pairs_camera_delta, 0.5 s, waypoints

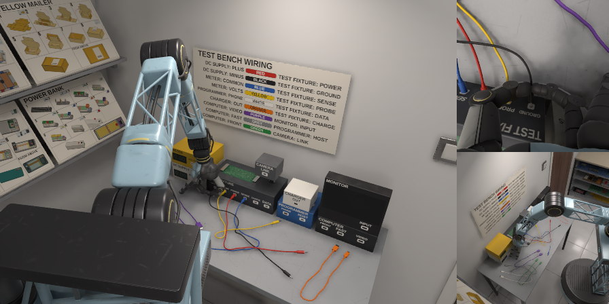R -78 186 1528, 13 86 50, -90 -11 42, 0, tips 0 -14 157, 30 127 154, 0 7 160, -30 129 153. Base. Camera 975, 2 -86 -52

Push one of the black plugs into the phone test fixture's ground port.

position x=-2 y=-8 z=+2 rotation rx=+2.9 ry=-1.2 rz=+1.6 thumb thumb_x=+0 thumb_y=+2 thumb_z=+0 index index_x=+0 index_y=-1 index_z=+1 middle middle_x=+0 middle_y=-4 middle_z=-1 ring ring_x=+0 ring_y=+0 ring_z=+0 | base forward=+0 left=+0 turn_left=+0.0
